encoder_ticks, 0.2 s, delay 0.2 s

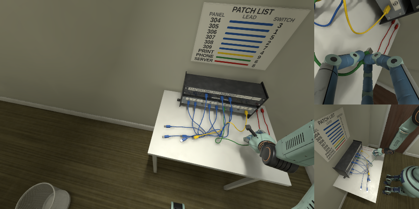R joints 25 30 137 -13 -41 67, 442 -191 116, 69 -20 -70, 10 -93 36, 3, tips 0 -13 145, 2 1 140, -10 9 146. Torso joints 266. Base. Camera 47 225 758, 61 13 -78, 21 -98 0
2331,2392,3605,1897,1579,2806,3,0,-13,145,2,1,140,-10,9,146,266,0,0,2048

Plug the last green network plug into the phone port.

2361,2294,3536,1577,1700,2992,0,0,0,138,-5,-2,136,7,-4,134,266,0,0,2048
